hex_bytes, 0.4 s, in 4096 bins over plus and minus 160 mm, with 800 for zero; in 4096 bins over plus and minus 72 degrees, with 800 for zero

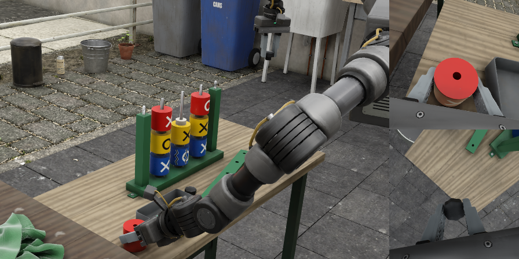R 276 455 1789, 0 100 0, -94 0 -35, 29. L -98 749 1128, -64 58 50, 61 0 79, 57. Base. Camera 783, 2 38 92, 100 -6 0

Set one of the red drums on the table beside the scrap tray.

800800800800800800D567F97FB809800800800559800800800
